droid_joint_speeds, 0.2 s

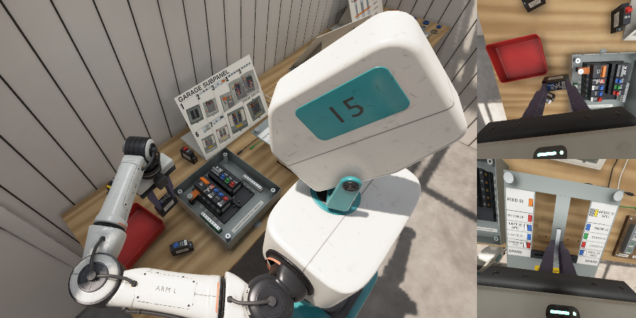R joints 116 82 -102 124 -80 99 -138, 342 -361 189, 0 0 -100, 0 -100 0, 12. L joints 101 41 -94 94 -81 93 -121, 490 203 178, 0 0 -100, 11 -99 0, 47. Torso joints 349. Base. Camera 20 335 946, 42 -43 -80, -73 -69 -1

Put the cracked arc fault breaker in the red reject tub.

[-0.01, 0.00, -0.01, 0.01, -0.02, -0.02, 0.00, 1.00, -0.01, 0.32, -0.17, -0.38, -0.07, -0.11, -0.60, 0.71, 0.008, 0.000, 0.000, 0.00]
